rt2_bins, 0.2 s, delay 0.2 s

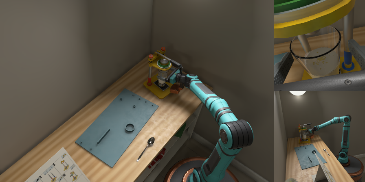R 735 -80 156, 90 37 -25, 38 -93 0, 105. Base. Camera -181 640 1347, 56 -31 -77, -49 -87 0

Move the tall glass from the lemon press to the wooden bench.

0 128 128 128 128 128 128 11 128 128 128
